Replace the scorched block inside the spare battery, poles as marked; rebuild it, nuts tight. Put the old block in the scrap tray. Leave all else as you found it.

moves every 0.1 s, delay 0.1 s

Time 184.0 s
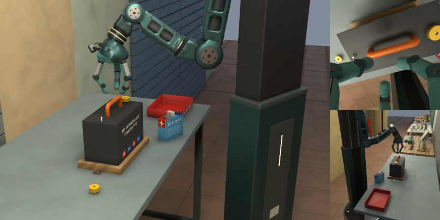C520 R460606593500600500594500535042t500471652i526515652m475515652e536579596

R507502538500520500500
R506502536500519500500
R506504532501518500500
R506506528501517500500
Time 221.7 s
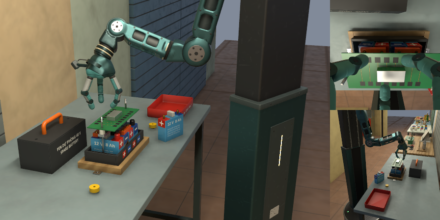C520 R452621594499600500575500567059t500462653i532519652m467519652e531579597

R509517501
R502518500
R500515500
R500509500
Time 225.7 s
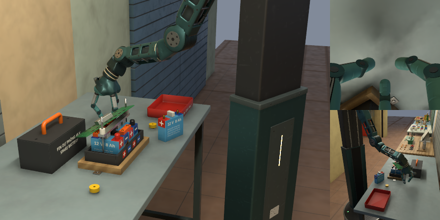C520 R445657651501600499600499505037t500473652i523513652m477513653e509569619

R500514500
R500506499
hold
hold
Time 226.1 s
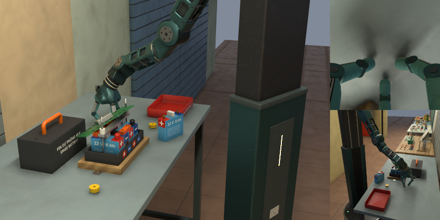C520 R445663652500600500600500502037t500473652i523513652m477513653e507567621

hold
hold
R500492500t500497500i502501500m497502500
R500481500t500491500i507504500m492504500
R500466500t500490500i509505500m491505500
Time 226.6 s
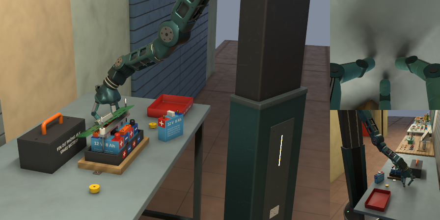C520 R445660652500600500600500503040t500472652i524514652m476514653e510569619

R500454500499500499500
R500447500499499497500
R500445499498498494500
R498448492497498491500
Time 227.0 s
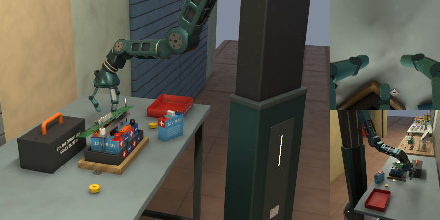C520 R445641651502600500600498503057t500463652i532519652m468518653e515572615

R496454483497497489500
R496468469496497488500
R496482457496497488500
R495492448496497488500
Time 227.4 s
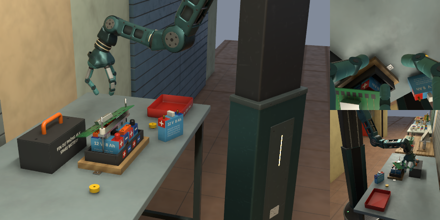C520 R445624642518598495598483508058t500463652i532519652m468519653e509570613

R495498444496497488500
R494503444496497488500
R493507446496496488500
R493511452496497489500
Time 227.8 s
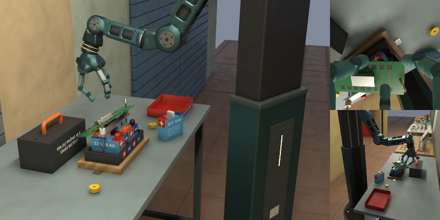C520 R443624619535593492593467513058t500463652i532519652m468519653e501567607

R495515461497498491500
R498516474498498494500
R502514487
R503507495
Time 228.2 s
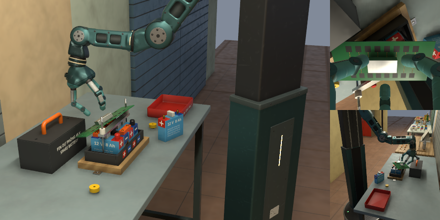C520 R441630604546588490588456518058t500463652i532519652m468519653e495564603

R502503499
hold
hold
R503506500500501500500
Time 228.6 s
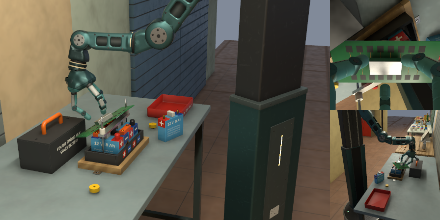C520 R442631603546588490588456518058t500463652i532519652m468519653e496565603

R507512499
R509513498499501500500
R508511498499501500500
hold
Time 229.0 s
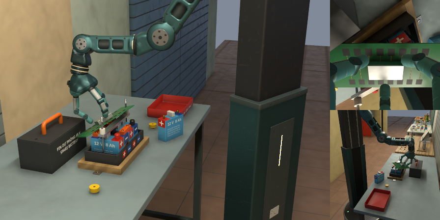C520 R445635603546588488588456517058t500463652i532519652m468519653e499567602

R501502500
R500500500
hold
Rt500502500i498499500m503498500
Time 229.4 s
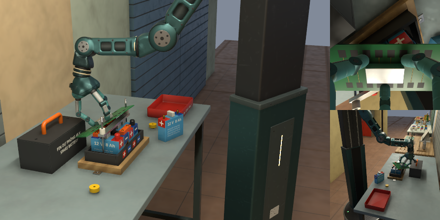C520 R445637602546588488588456517058t500463652i532519652m468519653e499567602

Rt500508500i493496500m508496500
Rt500501500i498499500m502499499
Rt500504499i494496498m506496498
Rt500508497i489494496m510494496
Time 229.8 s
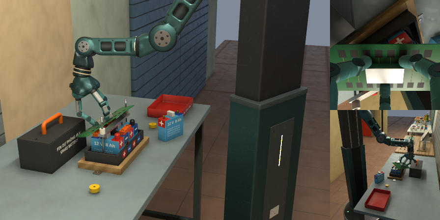C520 R446636603546588488588456517048t500468652i529517652m473516653e499567602

Rt500510498i489493497m511494497
hold
R500499499500500501500m510494497
R501498499500499502500i492496497
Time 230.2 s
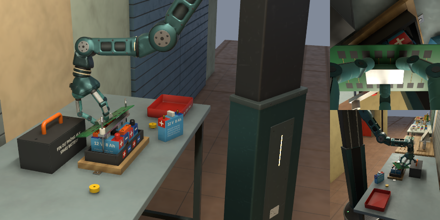C520 R445637603546588488588456517039t500473651i524514651m475514652e499567602

R501497498501498504500m511494496
R501496498501498506500i492496497
R502494498501497508500i492497498
R502492497501496510500i492497498
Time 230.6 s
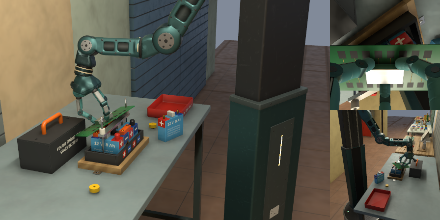C520 R446635602540591490591463519039t500473651i524514651m475514652e505570601

R503492496501496511500i492497498m511494496
R504492496502495512500i492497497m511494496
R504491496502495513500i492498497m511494496
R505490497501495513500i492498497m511494496
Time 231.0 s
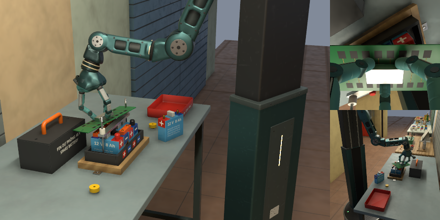C520 R447632601524597495594478525039t500473651i523514652m475514652e516575599

R505491497501496512500t500503499i492498497m511494496
R505492497502496511500i492498497m511494496
R504494497502496510500i492499497m511494496
R503496498501497508500i492499498m511494496
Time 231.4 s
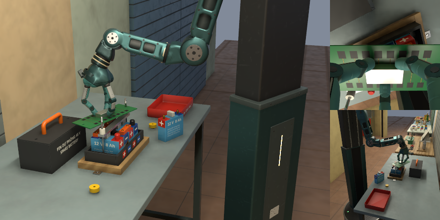C520 R448629599507600498595494531039t500473651i523513651m475514652e527578598

R502498499500498504500i492499498m511494496
Ri492499498m511494496
Ri492499497m511494496
Ri492500497m511494496
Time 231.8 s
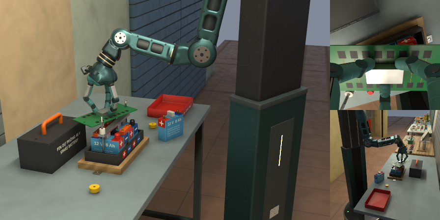C520 R448628599501600499594499533039t500473651i523513651m475514652e529578597

R500498500i492500497
R501494500i492500498m511494496
R500490500i492500498m511494496
R500487500t500502499i492500498m511494496
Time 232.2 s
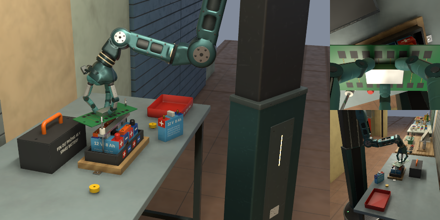C520 R449626599501600499594499533039t500473651i523513651m475514652e529578597

R500486500i492500497m512494495
R500486500i492500497m512494495
R500487500i492501498m512494496
R500487500i492501498m511495496
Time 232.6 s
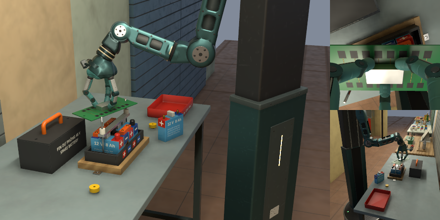C520 R449622599501600499594499533039t500473651i523513651m475514652e528578597

R500488500i492501498m511495496
R500492500i492501498m512494495
Ri492501498m512494495
Ri492501498m512494495
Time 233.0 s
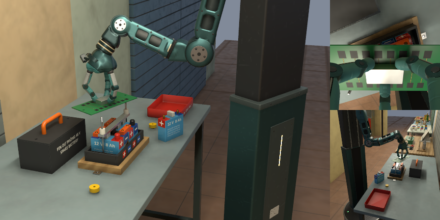C520 R448617599501600499594499533039t500473651i523514651m475514652e527578598

Ri492501499m511495496
R500499501i492501499m511495496
R500494504500501500500i492501498m511495496
R500490509i492501498m512495496
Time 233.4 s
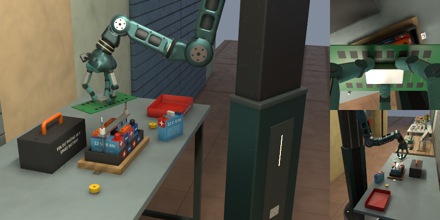C520 R448616600501600499595499533039t500473651i524514652m475514652e527578598

R499490522500503500500i492501498m512495496
R497492535500504500500i492501498m512495496
R496494546499505500500i492501497m512494495
R497498551499506500500i492501497m512494495
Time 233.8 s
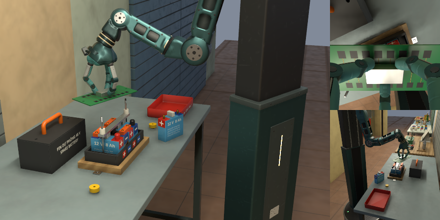C520 R447613613501600498596499528039t500473651i523514651m475514652e523577601

R497506552500506500500i492501498m512495496
R497514549500506500500i492501498m511495496
R497524544500506500500i492501498m512495495
R498532538500506500500i492501498m512495495
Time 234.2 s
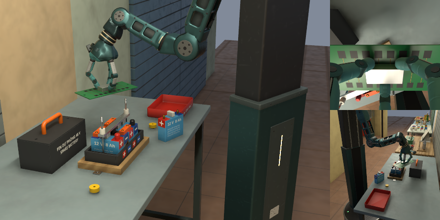C520 R446619634501600497598499519039t500473651i524514651m475514652e520575608

R498539531500505500500i492501498m512495495
R499544526500505500500i492501498m511495496
R499547522500506500500i492501498m511495496
R499548519501506501500i492501498m512495496
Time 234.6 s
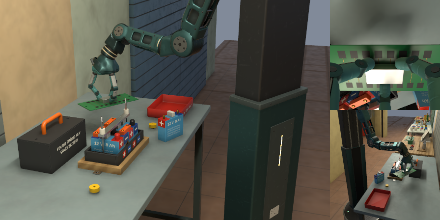C520 R446637646502600495599499511039t500473651i524514651m475514652e517573613

R498548517501506501500i492501498m512495495
R498547514500505500500i492501498m512495495
R499540510500504500500i492501498m512495495
R500532505500503501500i492501498m512495496
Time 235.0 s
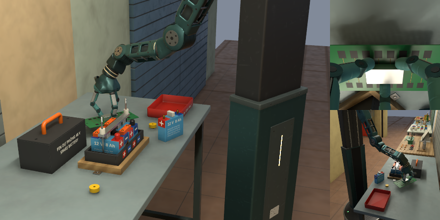C520 R445656652501600495600499503039t500473651i524514651m475514652e509568620

R500521501501502501500i492501498m512495496
R500512500i492501498m512495496
R500505499i492501498m512495495
Ri492501498m512495495
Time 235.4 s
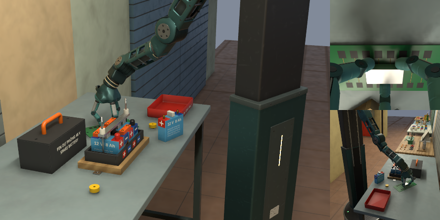C520 R445663652500600496600500501039t500473651i524514651m475514652e505565624

R500500500t499502500i492501498m512495495
Ri492501498m512495496
Ri492501498m512495496
Rt500501500i494500499m509496497
Ri498500500m503499499
Rt500499500i501500500m499500500
Rt500498500i501501500
Rt500497500i502501500m499501500
Rt500497500i503501500m499501500
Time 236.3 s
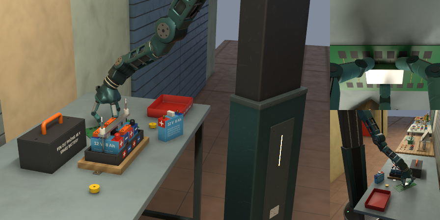C520 R445663652500600496600500502043t500471652i525514651m473516652e505565624

Rt500497500i504502500m497502500
hold
Rt500497500
Ri502501500
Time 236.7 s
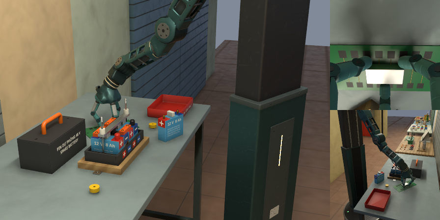C520 R445663652500600496600500502050t500467652i528516652m470517652e505565624

R500499500t500498501i502501501
R500492500
R500484499t500499500
R500474495500498500500t500499500m499500500
R501467489500495500500
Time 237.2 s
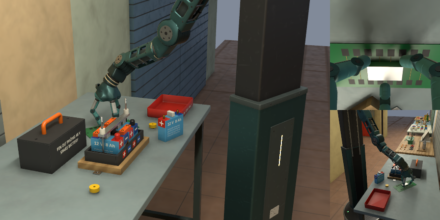C520 R445658652500600496600500502053t500465652i530517652m470517652e510569620

R502466476500492500500
R503468463500490500500
R502471455500488500500
R502472452500488500500
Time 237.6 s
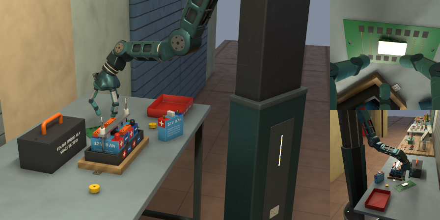C520 R446644640500600497599500514054t500465653i530517652m470518652e519575610

R502473452500488500500
R503473452500488500500
R502474452500488500500
R503475451500488500500
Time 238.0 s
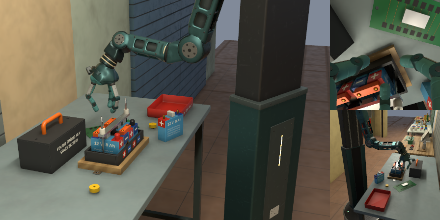C520 R447633620501600498595500531054t500465653i530517652m470518652e525577602

R503477451500488500500
R503479450500488500500
R502480450500489500500
R502481450500489500500
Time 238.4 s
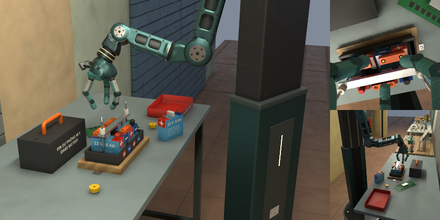C520 R448623599500600499588500547054t500465653i530517652m470518652e528578597

R503481450500488500500
R503483451500489500500
R502490459500491500500
R501499469499493500500
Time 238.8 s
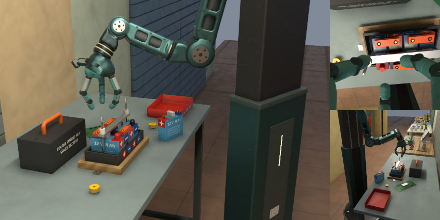C520 R449615578500600500579500561054t500465653i530517652m470518652e526578594

R501514482499495500500
R501527492499497500500
R500535498
R500536500
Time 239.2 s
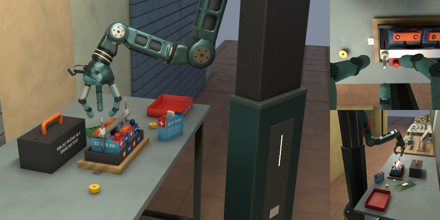C520 R450623571500600500575500566054t500465653i530517652m470518652e527578593

R500529501
R500519501
R500509500
hold
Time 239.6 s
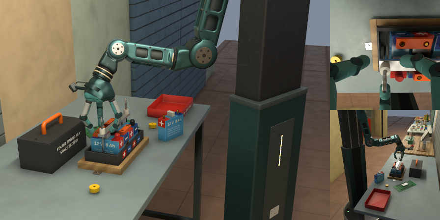C520 R450634572500600500575500566054t500465653i530517652m470518652e528578593

hold
hold
R501500500t500506500i495497500m504497500
R501500500500499500500t500511500i490494500m509495500
Rt500512500i489494500m510494500
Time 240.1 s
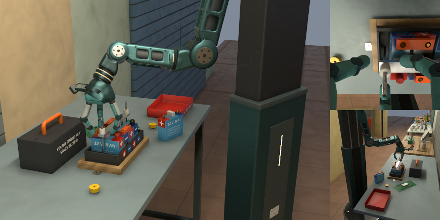C520 R450634571500600500575500566049t500468653i528516653m471517652e528578593

Rt500512500i489494500m510494500
Rt500512500i489494500m510494500
Rt500501499i498499499m503498499
Rt500505498i493496497m506496497
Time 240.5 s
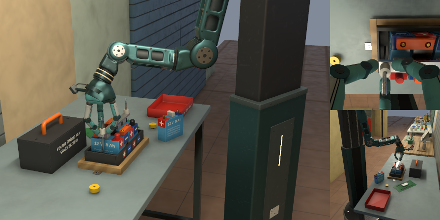C520 R450634571500600500575500566019t500483653i515509653m483510653e528578593

Rt500503500i497498500m502499500
Rt500503501m502499501
Rt500499500i501500500m499501500
Rt500502498i496498497m504498498
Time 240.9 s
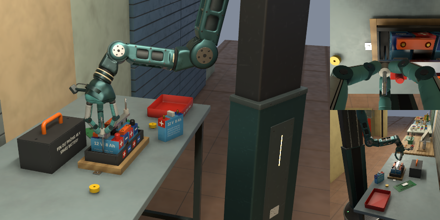C520 R450634571500600500575500566016t500484653i513508653m485509652e528578593

Rt500505497i493496495m507496496
Rm506497497
R501499500t500505498m506497497
R501496501m505497498
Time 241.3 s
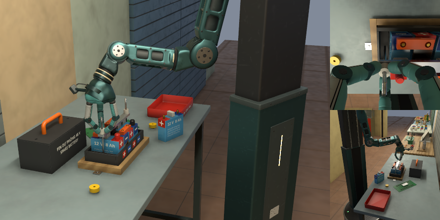C520 R450634571500600500575500566014t500485652i512507651m486508651e528578593

R500491501
R500483500
R500475500
R500469500
